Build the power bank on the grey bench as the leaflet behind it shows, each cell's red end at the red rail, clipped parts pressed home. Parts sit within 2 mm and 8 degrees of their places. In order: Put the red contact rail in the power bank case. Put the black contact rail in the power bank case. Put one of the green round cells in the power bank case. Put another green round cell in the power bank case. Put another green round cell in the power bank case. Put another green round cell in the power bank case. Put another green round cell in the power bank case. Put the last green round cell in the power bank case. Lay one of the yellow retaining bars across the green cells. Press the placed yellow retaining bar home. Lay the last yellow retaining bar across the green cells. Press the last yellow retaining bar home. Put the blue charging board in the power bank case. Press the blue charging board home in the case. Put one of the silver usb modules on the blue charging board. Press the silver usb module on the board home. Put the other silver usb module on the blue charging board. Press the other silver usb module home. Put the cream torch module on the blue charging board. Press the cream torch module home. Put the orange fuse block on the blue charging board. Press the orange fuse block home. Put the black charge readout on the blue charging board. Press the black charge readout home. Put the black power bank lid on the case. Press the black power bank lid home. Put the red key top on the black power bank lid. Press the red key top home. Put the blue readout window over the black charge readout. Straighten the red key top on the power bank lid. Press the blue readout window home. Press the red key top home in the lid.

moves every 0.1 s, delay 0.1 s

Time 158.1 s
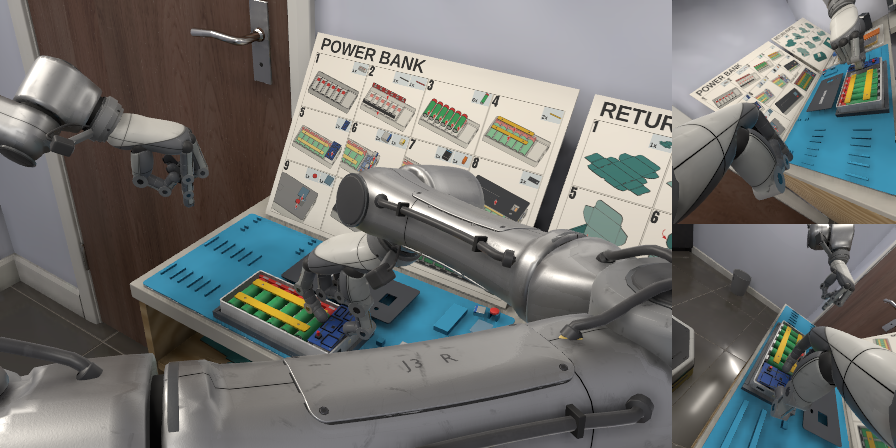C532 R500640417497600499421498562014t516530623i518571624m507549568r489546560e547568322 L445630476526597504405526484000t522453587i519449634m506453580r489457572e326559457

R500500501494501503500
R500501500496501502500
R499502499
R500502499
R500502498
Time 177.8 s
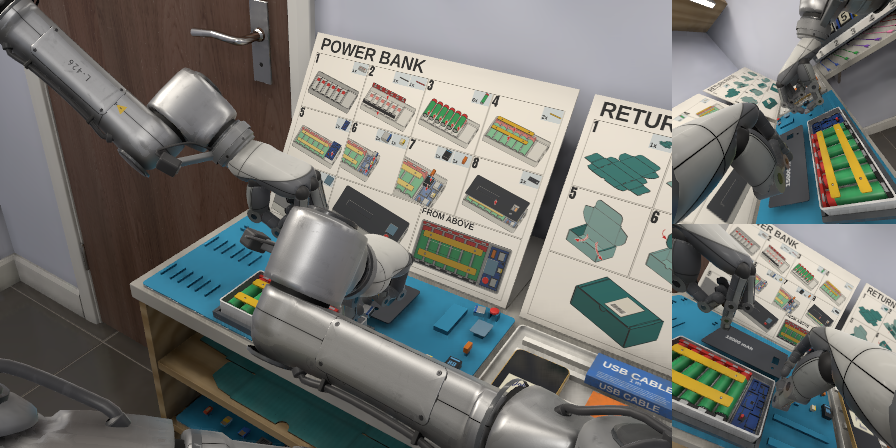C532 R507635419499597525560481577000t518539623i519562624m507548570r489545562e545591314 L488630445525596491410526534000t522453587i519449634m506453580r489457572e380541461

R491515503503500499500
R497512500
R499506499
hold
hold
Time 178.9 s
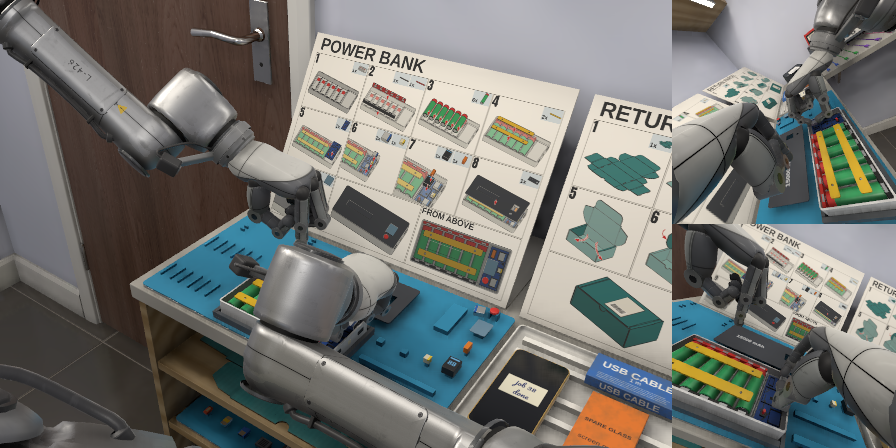C532 R504642421494595532562478576000t518539623i519562624m507548570r489545562e542599312 L488630445525596491410526534000t522453587i519449634m506453580r489457572e380541461

R499502500
hold
R499500499
hold
hold
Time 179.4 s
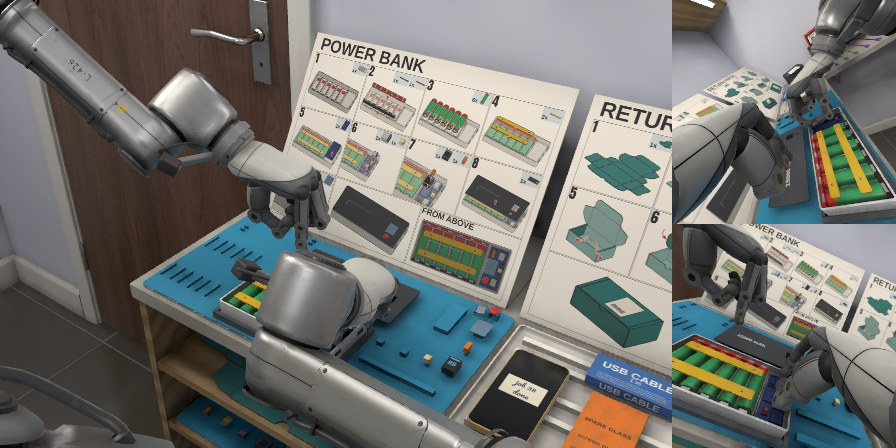C532 R504643421494594533562478576000t518539623i519562624m507548570r489545562e542601312 L488630445525596491410526534000t522453587i519449634m506453580r489457572e380541461

R500500499
hold
hold
hold
hold
hold
hold
R500500499
hold
hold
hold
hold
hold
hold
R501500499
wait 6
Rt500504499i500497499
R500499499t500499500i500499500
Ri500501500
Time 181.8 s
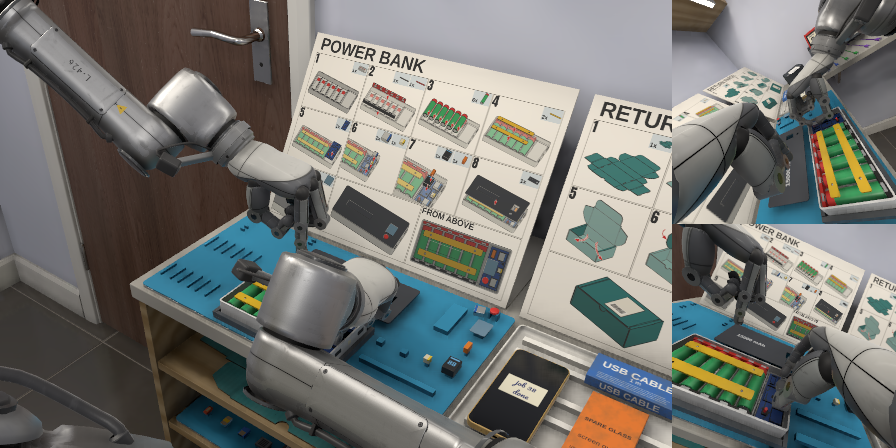C532 R504643421494594533562478576000t518539623i519562624m507548570r489545562e542601312 L488630445525596491410526534000t522453587i519449634m506453580r489457572e380541461

R500498499 L500499498
R500494499t500498500i500502500 L504498492500500498500
R500491500i500502500 L508496484499501496500
R505488502499499500500t500497500i500502500m500499504r500499504 L513496476498501493500
R514486504498499500500t500499499m500500506r500499506e507480502 L518496469496500491500
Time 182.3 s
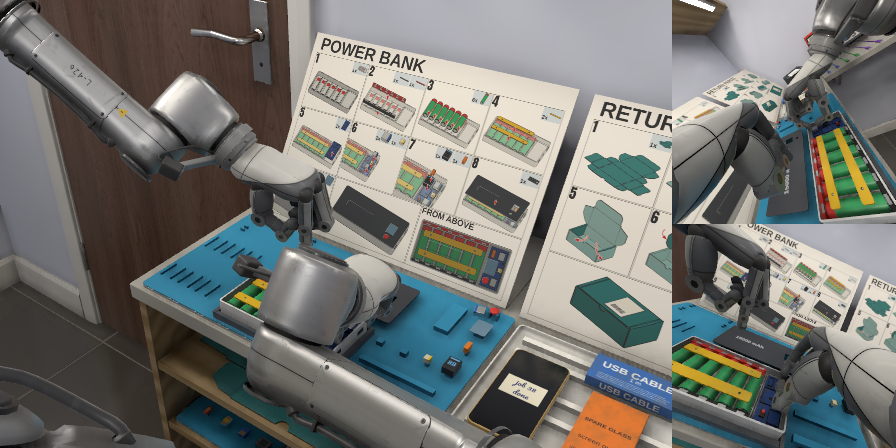C532 R504641421494594533562478576002t517537623i519564625m507548570r489545562e542600312 L490629442527596490411529534000t522453587i519449634m506453580r489457572e379545462

R527488508497498499500i500501499m500499508r500499506 L521499465496500489500
R538491511496497499500m499500506r500499505 L522503463496500488500
R546494513495496499500m499500504 L518510470496499489500
R550496514494496499500e506474504 L513515479497499492500
R549499515494496499500i500499500m500500501r500500501e504477508 L506517488
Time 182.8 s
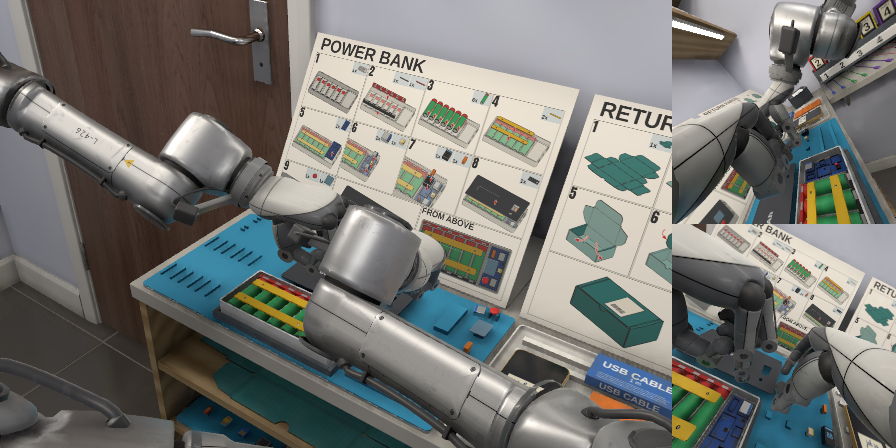C532 R518637425493596527559482579004t517536622i519566624m507547578r489544570e546588311 L501630426542590484416544532000t522453587i519449634m506453580r489457572e377578462

R548502514495497498500m500500501e502483509 L501514495499500497500
R541505512496497498500e500489511 L499507498
R532508509497497498500e499494511 L499502499
R519510505
R508511502
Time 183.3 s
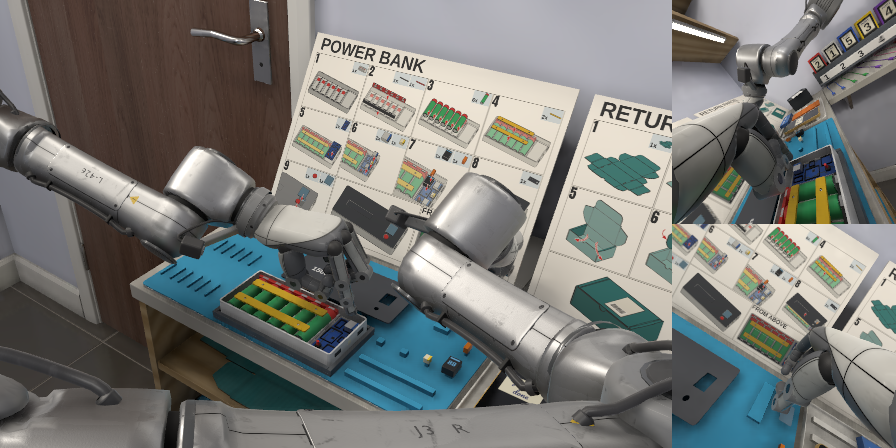C532 R544639433494599516552490585003t517536622i519565624m507547580r489543571e548579315 L504636422547586482419550531000t522453587i519449634m506453580r489457572e376590460

R502507500
R500502500
R499499500500500500500
hold
hold
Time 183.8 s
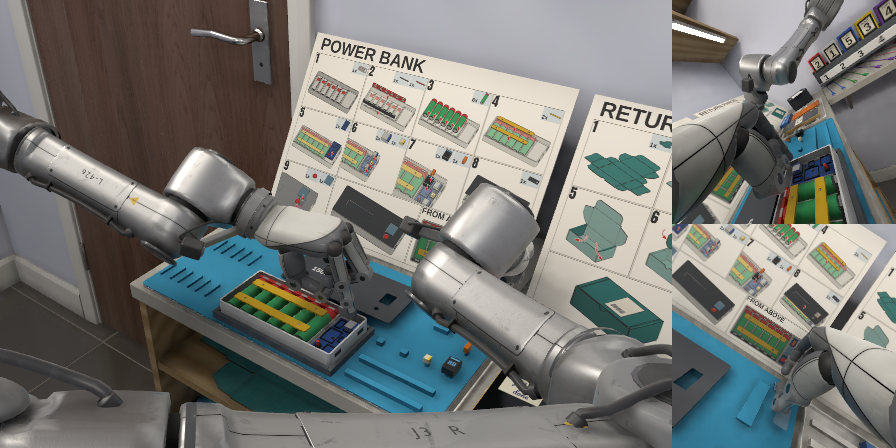C532 R546642433494599516552489585003t517536622i519565624m507547580r489543571e547580316 L504636422547586482419550531000t522453587i519449634m506453580r489457572e376590460

hold
hold
L499499500
hold
L499499500
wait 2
R499503499 L500503499
R499507499 L500506500
R499509499 L499507500
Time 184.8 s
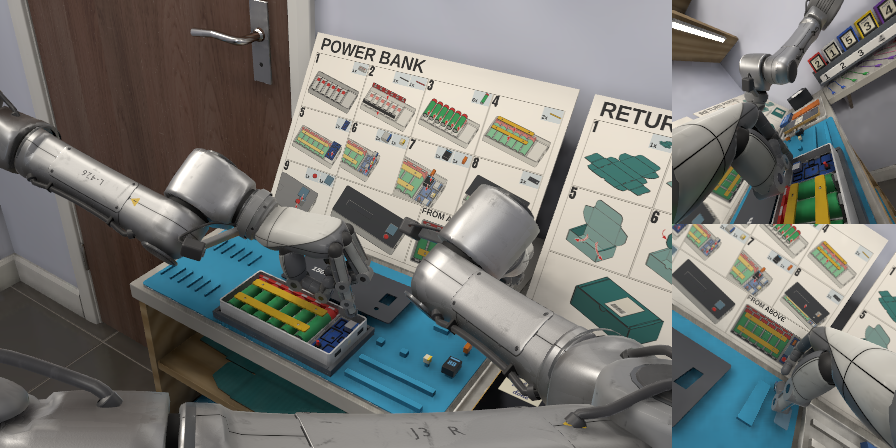C532 R546643433494599516552490585003t517536622i519565624m507547580r489543571e547581316 L504637422547586482419550531000t522453587i519449634m506453580r489457572e377590460

R499508499 L499505499
R499505500 L499504499
R499502500 L499502499
R499501499 L499501499
R499501499
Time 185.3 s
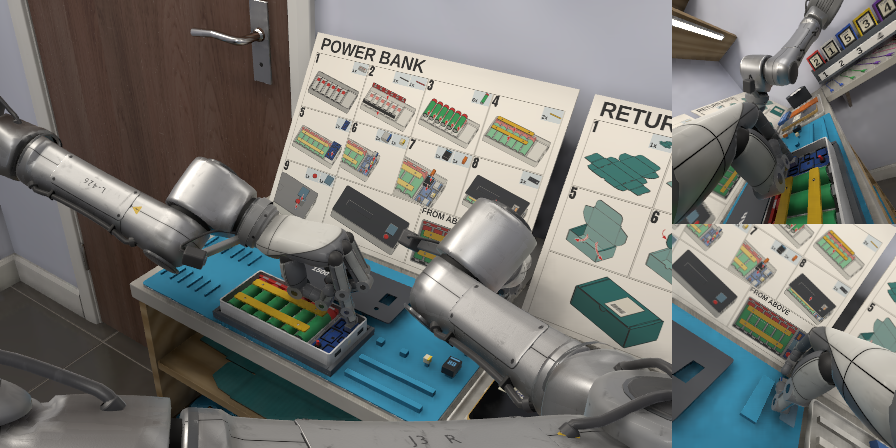C532 R546647433494599516552490585003t517536622i519565624m507547580r489543571e546583316 L504640422547586482419550531000t522453587i519449634m506453580r489457572e377592459

hold
hold
hold
hold
Rt501503500i500496500 L499501500
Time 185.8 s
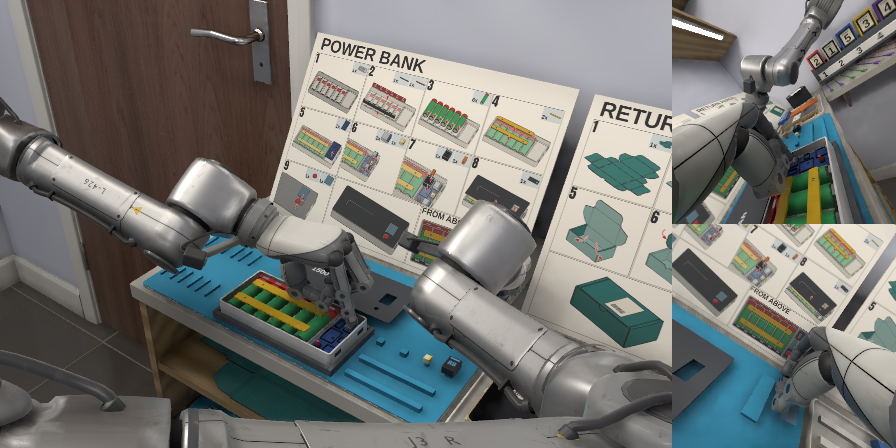C532 R546647433494599516552490585003t517536622i519565624m507547580r489543571e546584316 L504640422547586482419550531000t522453587i519449634m506453580r489457572e377593459

R499498499t501505500i500495500 L498503500
Ri500495500 L498504500
Rt500501500i500498500 L498505500
Rt500502499i500496498 L498507500
Rt500504498i501494497m500500497r500500497 L498509500501500501500
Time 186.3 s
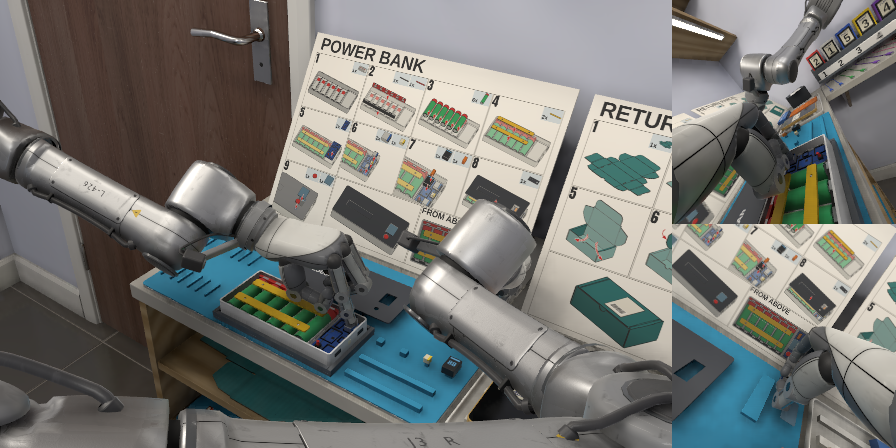C532 R546647433494599516552489585000t518539623i519563625m507547580r489543571e546584316 L504641422547586482419551531000t522453587i518448635m506453580r489457572e376593459

Rt500505498 L498510500
Rt500506498i501494497m500500496r500500497 L499509500
Rm500500497r500500497 L500506500
Rm500500497r500500497 L501502499i501503499
Rm500500497r500500497 L502498499
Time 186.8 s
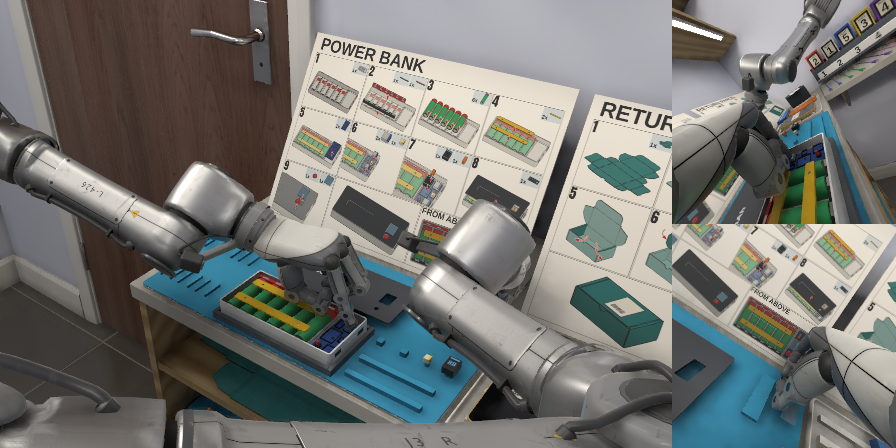C532 R546647433494599516552489585000t518539622i519562624m507547575r489544567e546584316 L503641422547586482419550531000t522453587i518446635m506453580r489457572e376593459

Rm500500497r500501497 L502493499i501503499
L500489499i500501500
Rt500506498m500501497r500501498 L499488499
L499491499i499498501
Rt500506498r500501499
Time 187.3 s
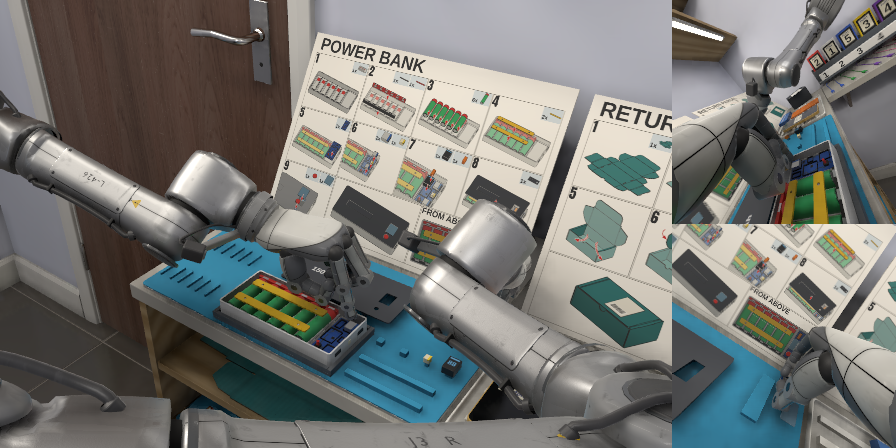C532 R546647433494599516552490585000t518539622i519562624m507548571r489545563e546584316 L504638422547587483419550531000t522453587i519450634m506453580r489457572e377590460

L499499499
hold
hold
R499498500 L497496500501500502500
R499497500 L495493502502500505500
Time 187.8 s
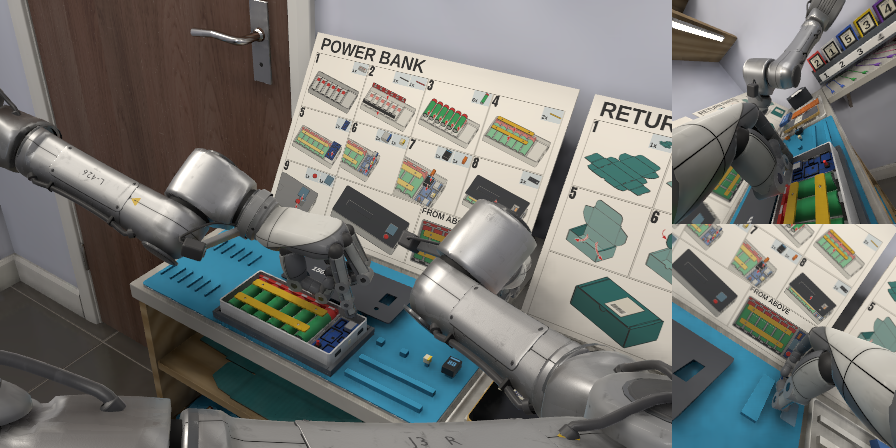C532 R546647433494599516552490585000t518539623i519562624m507548570r489545562e546584316 L504637422547587483419550531000t522453587i519450634m506453580r489457572e377590460

R499496499 L492489505503500509500
R499494499500499499500 L490487506504500511500
R498491498500495499500 L490486505504500511500
R497489497500491500500 L491488505504500511500
R495490496500484501500 L493490504503500509500
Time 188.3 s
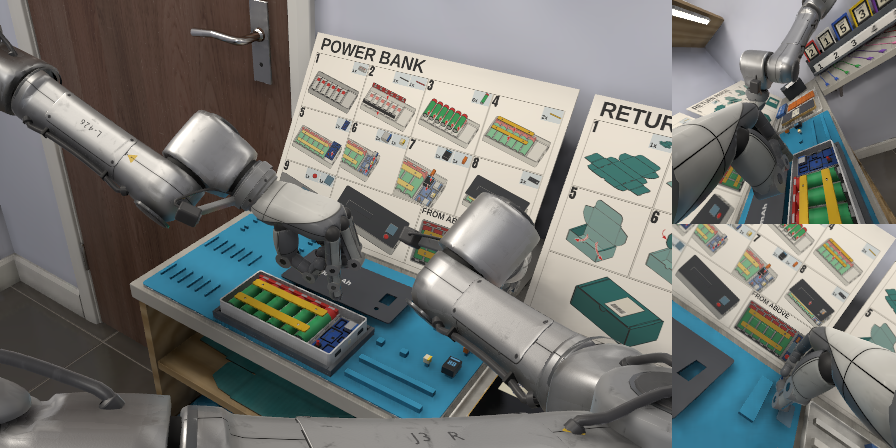C532 R546644433494599515547489587000t518539623i519562624m507548570r489545562e547582315 L499632425531594488412533533000t522453587i519450634m506453580r489457572e380570463

R493493495499478501500 L495493503503500506500
R492494494499473501500e503467503
R491495494500470501500e502458511
R492495494500471501500e499461515
R494496494500473500500e498484513 Le504498499
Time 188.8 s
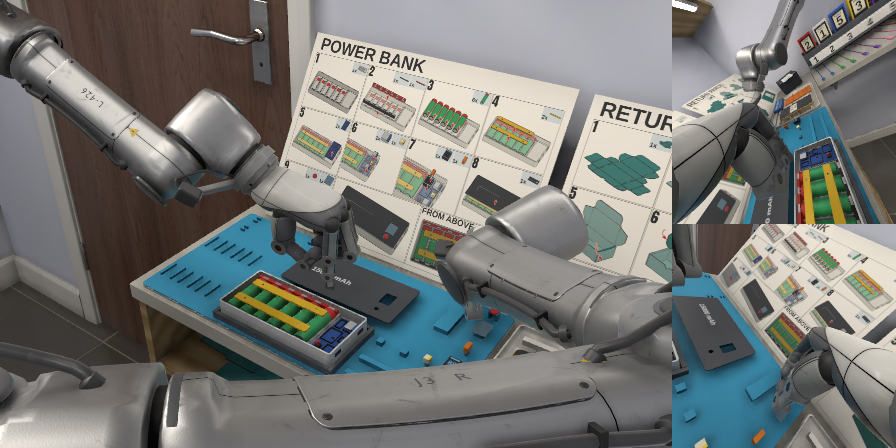C532 R542642430487599510504490599000t518539622i519562624m507548570r489545562e549567315 L497630426524597491410526534000t522453587i519450634m506453580r489457572e383557463

R492495494500472500500
R489499493499469501500
R488497494499467502500
R487498494499467502500 L499499500
R488498493499467502500
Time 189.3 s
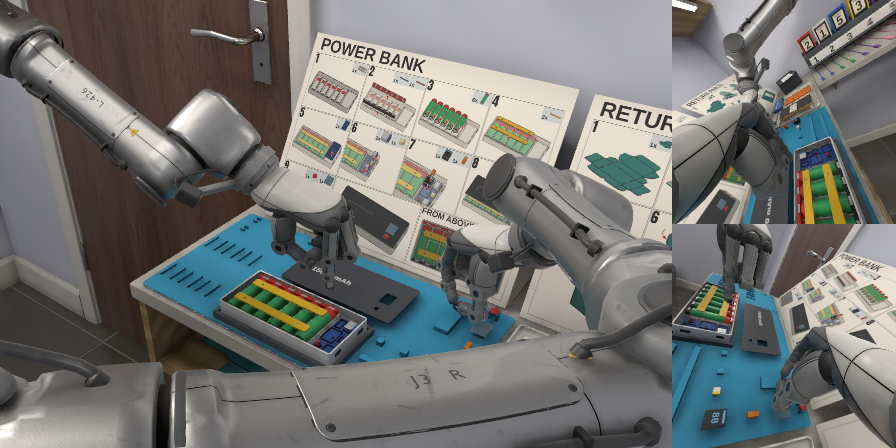C532 R538641427483599502451490587000t518539623i519562624m507548570r489545562e547569321 L498630426524597491410526534000t522453587i519450634m506453580r489457572e384556463

R488499493499467501500e486513536
R488500493498467501500e483508542
R488500494498467500500e480507543
R488501494498467500500e477506545
R488500493498467500500e475503546
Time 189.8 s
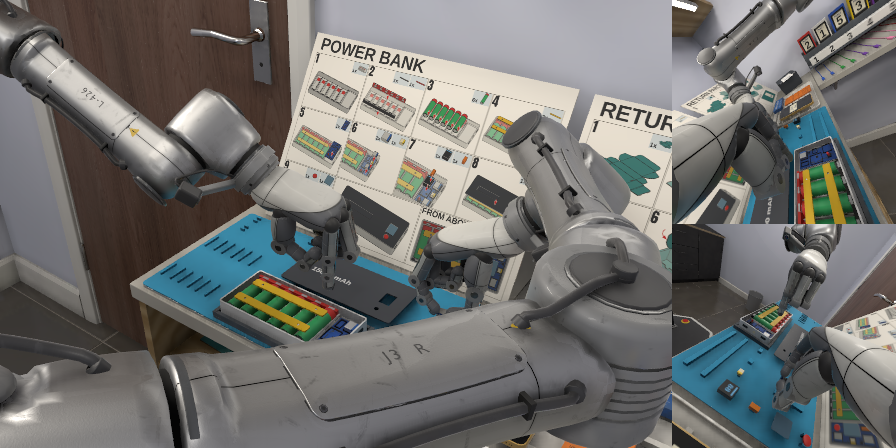C532 R532641423484598492411490544000t518539623i519562624m507548570r489545562e541576336 L498630427524597491410526534000t522453587i519450634m506453580r489457572e384556463

R489501493498468500500
R489502493498470500500
R490503494498474500500
R492504495498479499500
R493505495499484499500
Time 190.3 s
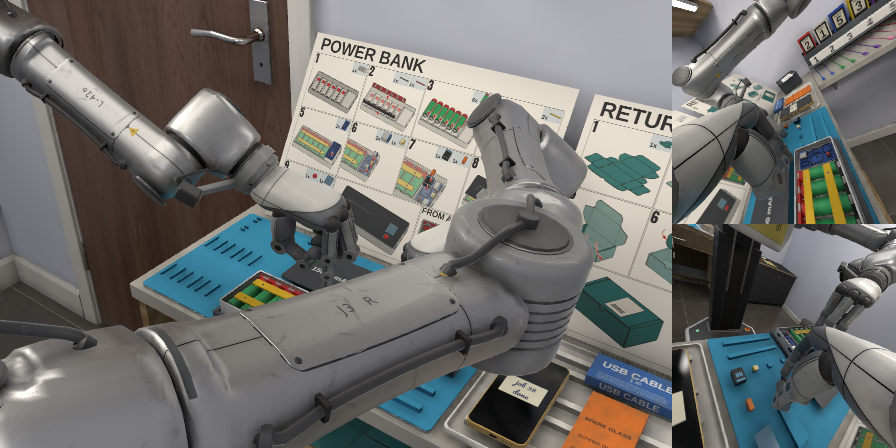C532 R528642420490598483401489493000t518539623i519562624m507548570r489545562e530577353 L497630427524597491410526534000t522453587i519450634m506453580r489457572e384556463

R495507496499490499500
R497506497499495500500
hold
hold
R499499498500500499500
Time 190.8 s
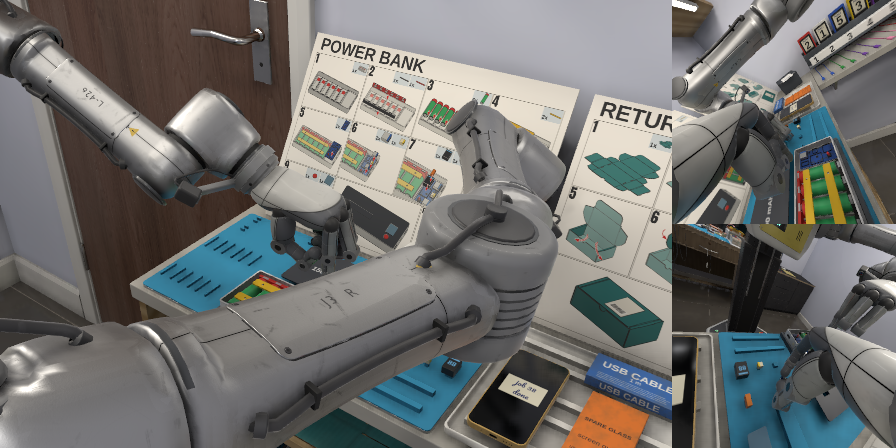C532 R527645419493598481403489480000t518539623i519562624m507548570r489545562e526579358 L497630427524597491410526534000t522453587i519450634m506453580r489457572e384556463

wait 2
Rt500506498 L499499498
Rt500506498
Rt500506498
Rt500506498
Rt500506498
Rt500506498
R498500498498501499500t500506498
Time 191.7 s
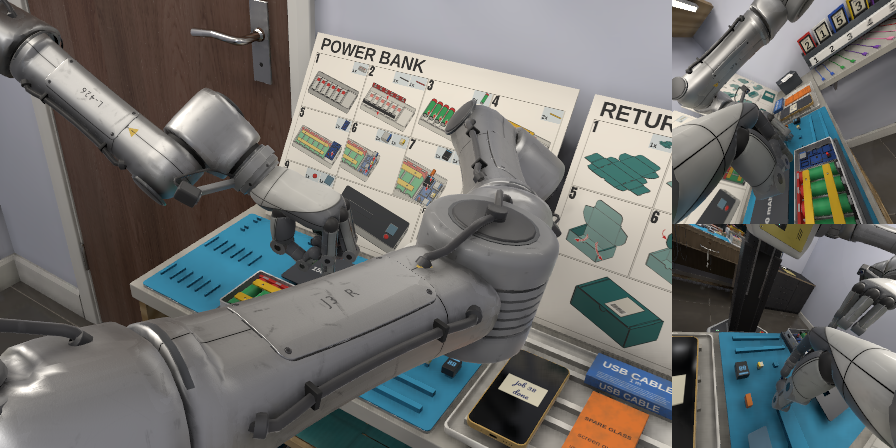C532 R527645419494598481403490480000t518539623i519562624m507548570r489545562e526579358 L497630426524597491410526534000t522453587i519450634m506453580r489457572e384556463

R498501497497502497500t500506498
R498501498t500506498
R499501498t500506498
R499501498t500506498
R499501498t500506498
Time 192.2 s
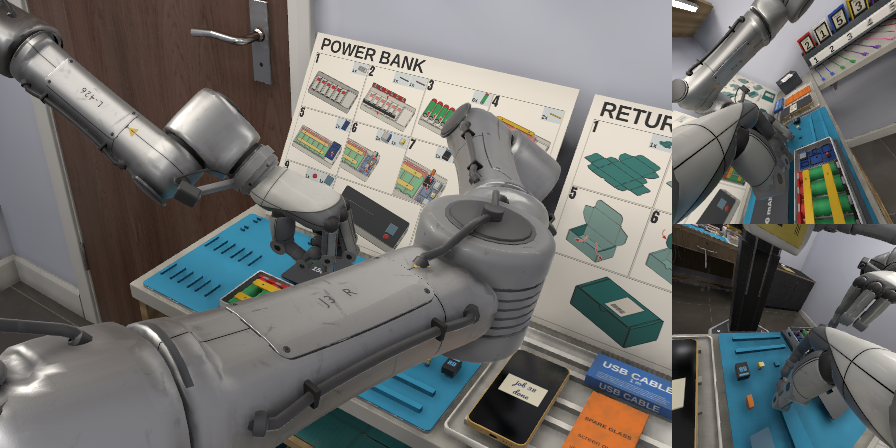C532 R527646419496598479402492482000t518539623i519562624m507548570r489545562e525579359 L497630426524597491410526534000t522453587i519450634m506453580r489457572e384556463

Rt500506498
Rt500506498
Rt500506498
Rt500506498
Rt500506498
Rt499506498
Rt499506498
R498499497t499506498
Rt499506498
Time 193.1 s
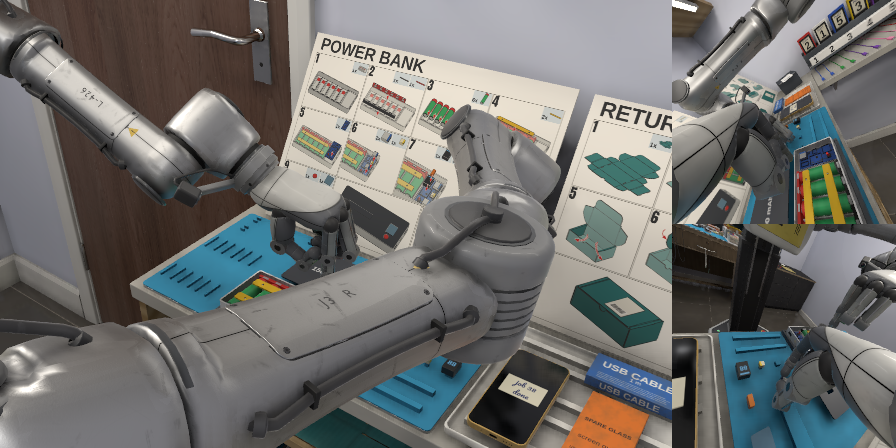C532 R527647419496598479402492482000t518539623i519562624m507548570r489545562e525579359 L497630426524597491410526534000t522453587i519450634m506453580r489457572e384556463

R499499498t499506498
Rt499506498
Rt499506498
Rt500503499i501497499 L497500503
Rt500499500i500501500 L493500508
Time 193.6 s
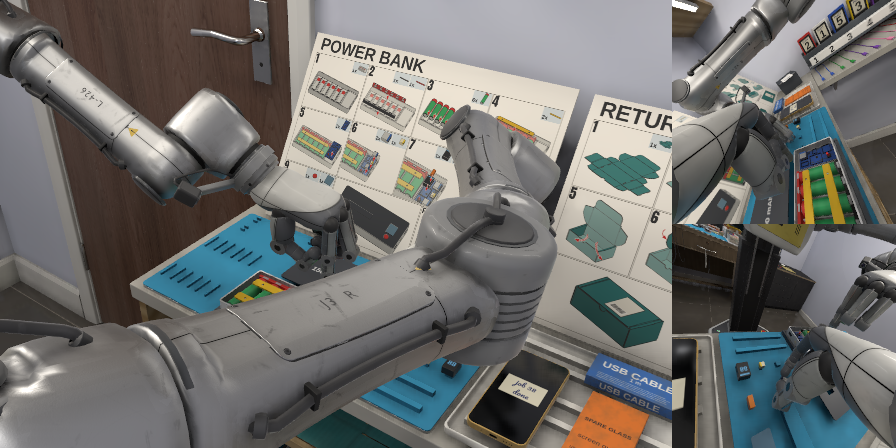C532 R527647418496598479402492482000t518539623i519562624m507548570r489545562e526579358 L497630426524597491410526534000t522453587i519450634m506453580r489457572e384556463

R499498498 L488499516
R499497498 L484499522
R499495498t500497500i500503500m500499503r500499502 L481499527
R499493499m500499506r500499505 L479500531
R499491499500503500500m500499508r500499506 L479499530
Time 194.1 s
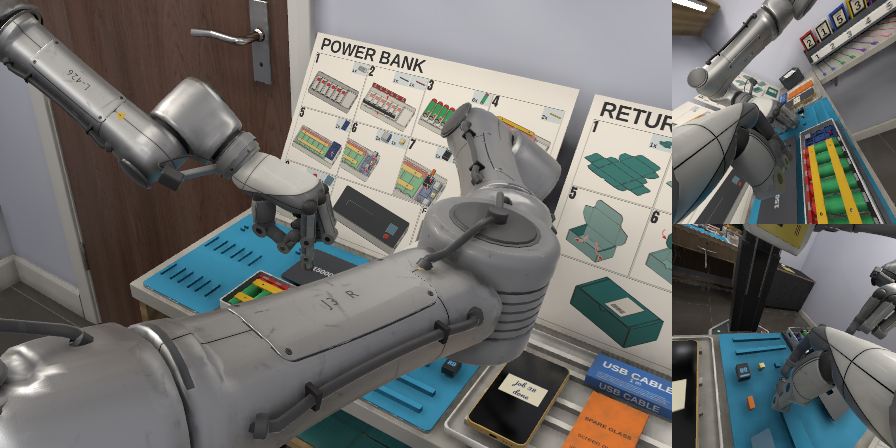C532 R527646418496598479402492482003t517537623i519564624m507547571r489545563e526579358 L490630438525597491410526534000t522453587i519450634m506453580r489457572e378549463

R499489498500508500500m500500506r500499506e506493496 L482499525
R499491497501514500500m500500502r500499504 L487499518500500501500
R500493498501520500500m500500502 L491499511
R500495498501526500500m500500502r500500501 L495499505
R500495498501530500500r500500501e522499465
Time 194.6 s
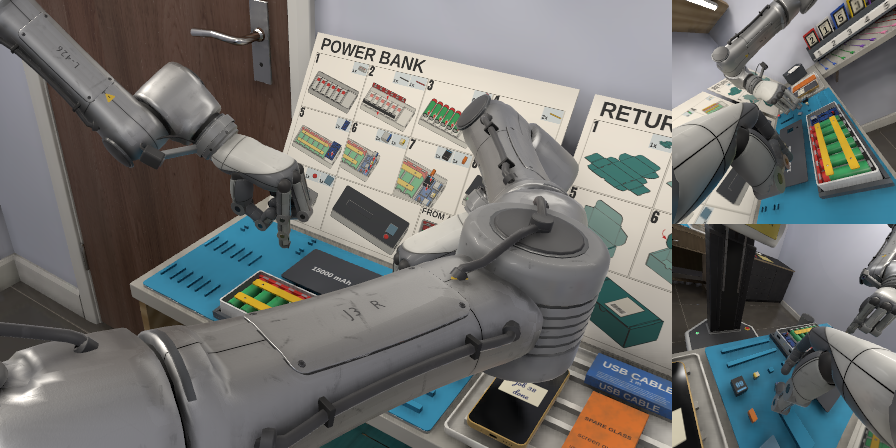C532 R527642419492598481400493506005t517535623i519566624m507547578r489543570e532576351 L482630449525597491410526534000t522453587i519450634m506453580r489457572e378535460

R500497498502532500500e522498461
R500497498502533500500
R500497498502534500500 L499500499
R500497498502534500500e516492461
R500498498502534500500 L499499499
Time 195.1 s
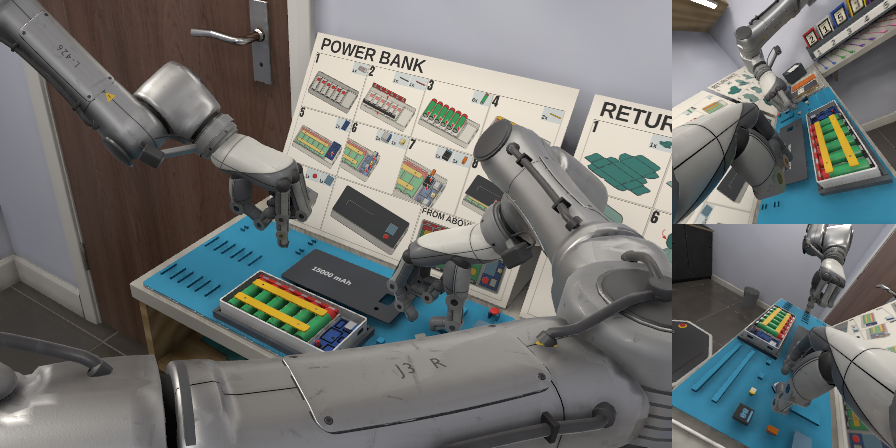C532 R527640419484598489421494561005t517535623i519566624m507547580r489543571e544574329 L482630450524597491410526534000t522453587i519450634m506453580r489457572e378534460

R499499499501533500500
R499499498501533499500e507481476
R499499498501533499500
R498498499502532499500
R496500498501530499500e502503484
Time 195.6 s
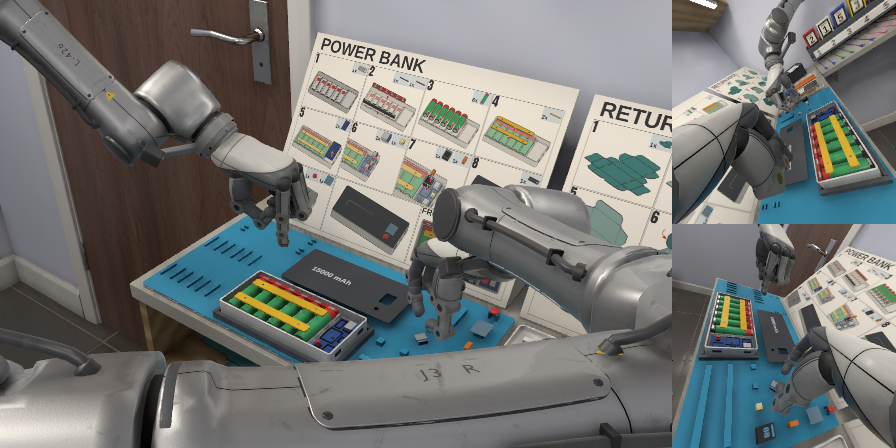C532 R527640419483599500470495595005t517535623i519566624m507547580r489543571e549563313 L482630450524597491410526534000t522453587i519450634m506453580r489457572e378534460

R495499499501529499500e502526482
R497500499501531499500e500537485
R498498500501533499500
R498499500501533499500
R498501500501534499500
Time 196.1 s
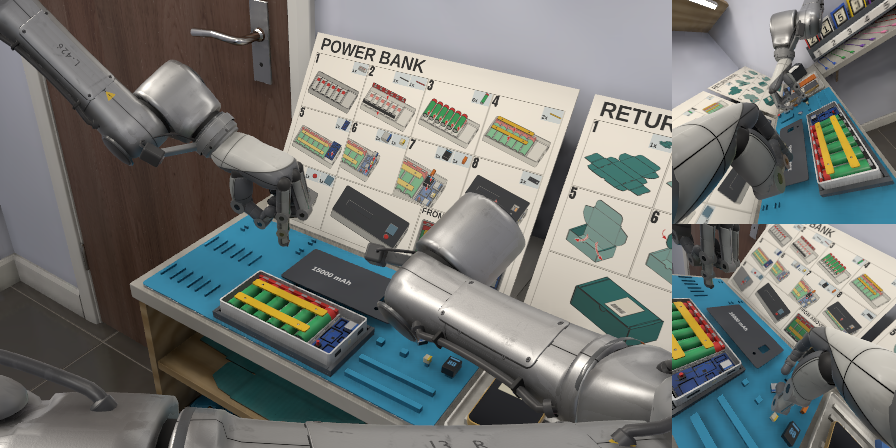C532 R526640419487599509527495596005t517535623i519566624m507547580r489543571e550573305 L482630450524597491410526534000t522453587i519450634m506453580r489457572e378534460

R498500501500534499500
R498500501500533498500
R497500500499533498500e491517529
R498500500499532499500
R498501501499531499500
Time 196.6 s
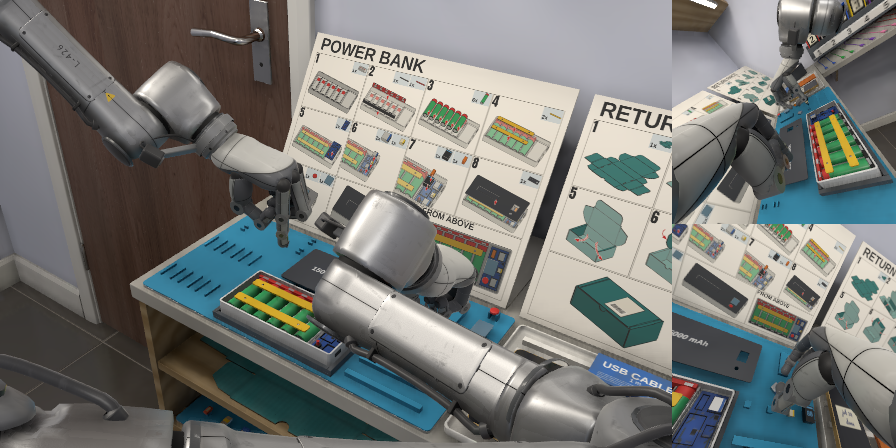C532 R526640419495599514578495563005t517535623i519566624m507547580r489543571e547586313 L482630450524597491410526534000t522453587i519450634m506453580r489457572e378534460

R498502500499528499500e489510531
R498502500498523499500e491502529
R498502500498518499500
R499502500499513499500
R499502499499508499500
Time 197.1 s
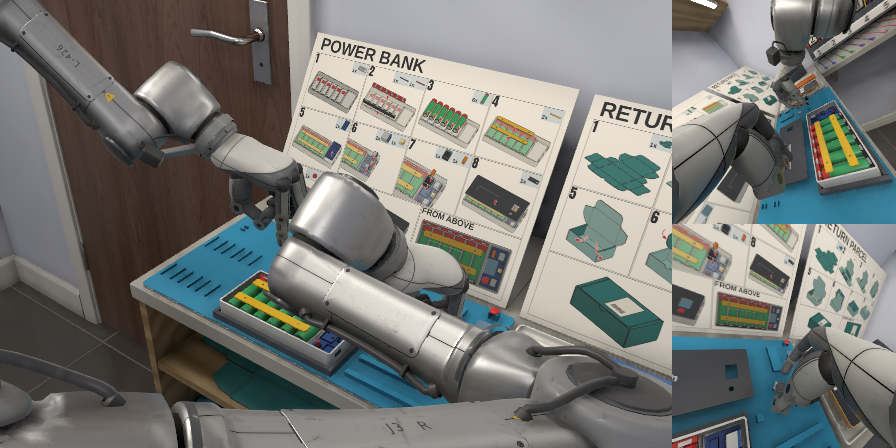C532 R526641420501599514597495525005t517535623i519566624m507547580r489543571e542590326 L482630450524597491410526534000t522453587i519450634m506453580r489457572e378534460

hold
hold
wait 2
R500499500
R500500501
hold
